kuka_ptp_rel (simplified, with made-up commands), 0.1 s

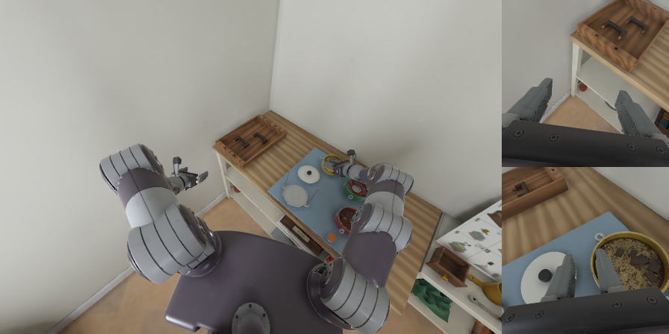R joints 21 76 8 61 91 44 47, 675 -259 903, 65 50 -57, 60 -80 -1, 32. L joints 53 -12 85 90 -65 -42 -161, 380 389 987, 78 3 -62, 3 -100 -1, 94. Torso joints 784. Base. Camera 14 18 1650, 57 15 -81, 26 -97 0

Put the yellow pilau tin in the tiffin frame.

; hold
